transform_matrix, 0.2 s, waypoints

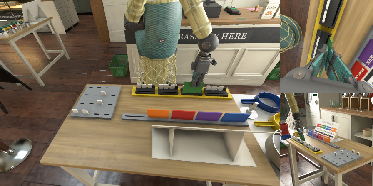R 653 141 897, 11 -5 -99, 99 -11 12, 4. Base. Camera 1239 -171 1408, -72 -2 -69, 2 100 -6
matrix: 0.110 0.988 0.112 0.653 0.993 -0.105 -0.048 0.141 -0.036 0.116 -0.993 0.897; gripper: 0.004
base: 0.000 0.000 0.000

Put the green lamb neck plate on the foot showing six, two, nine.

matrix: 0.108 0.988 0.113 0.653 0.994 -0.103 -0.048 0.141 -0.036 0.117 -0.992 0.892; gripper: 0.000
